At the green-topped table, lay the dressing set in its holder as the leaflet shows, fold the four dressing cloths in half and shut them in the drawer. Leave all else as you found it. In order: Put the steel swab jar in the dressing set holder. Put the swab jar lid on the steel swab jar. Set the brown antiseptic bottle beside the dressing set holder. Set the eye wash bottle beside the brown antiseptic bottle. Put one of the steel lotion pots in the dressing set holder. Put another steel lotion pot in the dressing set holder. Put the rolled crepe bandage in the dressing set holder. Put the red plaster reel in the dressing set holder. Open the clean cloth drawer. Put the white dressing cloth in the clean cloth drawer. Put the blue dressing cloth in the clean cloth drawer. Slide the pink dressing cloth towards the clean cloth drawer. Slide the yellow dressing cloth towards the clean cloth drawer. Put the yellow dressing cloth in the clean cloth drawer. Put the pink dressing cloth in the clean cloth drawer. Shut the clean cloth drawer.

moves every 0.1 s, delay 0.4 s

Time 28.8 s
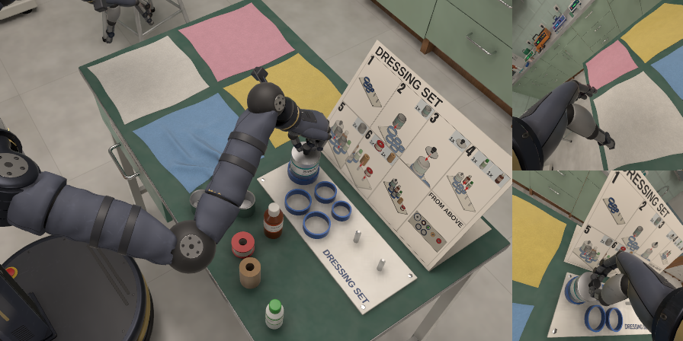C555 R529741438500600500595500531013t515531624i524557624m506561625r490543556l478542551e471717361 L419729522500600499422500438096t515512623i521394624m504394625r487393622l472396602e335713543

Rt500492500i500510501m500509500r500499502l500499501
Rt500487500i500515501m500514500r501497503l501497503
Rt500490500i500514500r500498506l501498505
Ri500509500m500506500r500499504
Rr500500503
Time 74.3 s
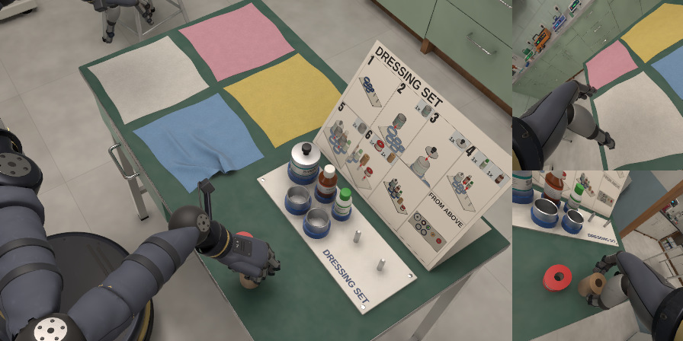C555 R498755369500600500600500497042t515518624i524575625m507575625r490541566l478539560e433680304 L419729522500600499422500438096t515512623i521394624m504394625r487393622l472396602e335713543

Rt501516497i499496499m499495498r500500497
Rt501516497i499494499m499494498l501501497
Rt501515497i499492498m500492498r500500497l501500497
Rr500500497
Rm500491498l500500498
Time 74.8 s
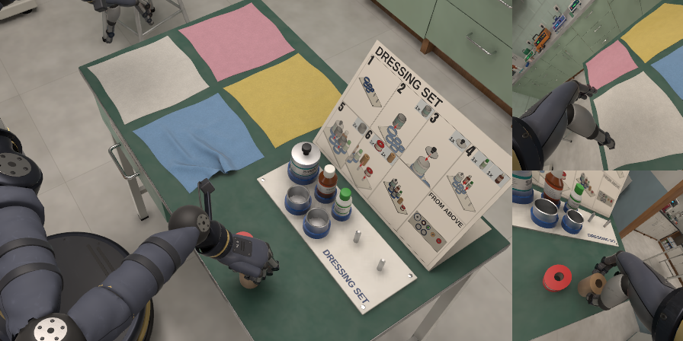C555 R498755369500600500600500497038t515518624i524570625m506572625r490541565l479539559e433680304 L419729522500600499422500438096t515512623i521394624m504394625r487393622l472396602e335713543

Rr500500497l500500498
hold
R500497500r500501497l500501498
R500494500
R500488500
R500480500r500501498l500501498
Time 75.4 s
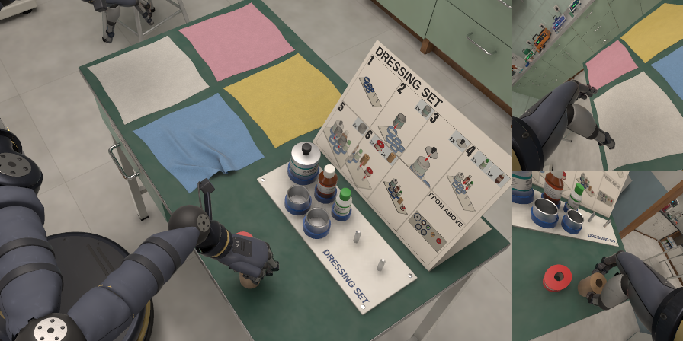C555 R498755369500600500600500497036t515519624i524569625m506572625r490540561l479539555e433680304 L419729522500600499422500438096t515512623i521394624m504394625r487393622l472396602e335713543

R502475500
R504474501
R511477504
R520483507500499500500t500515498r500501499l500501500
R529490510
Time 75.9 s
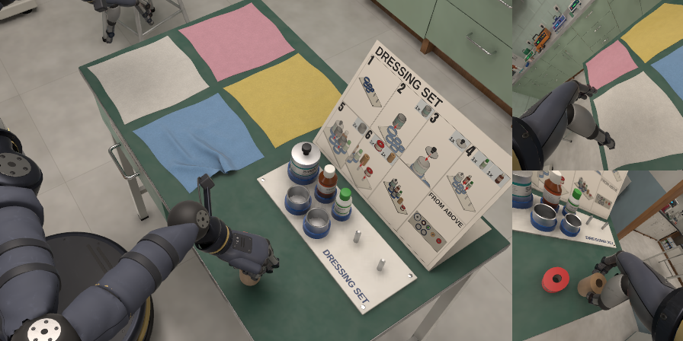C555 R498750369500600500600500497036t515519624i524569625m506571626r490541558l478541552e432679304 L419729522500600499422500438096t515512623i521394624m504394625r487393622l472396602e335713543

R535495512500498500500
R538497514500498500500
R539497514500498500500
R540497514
R540497514500499499500
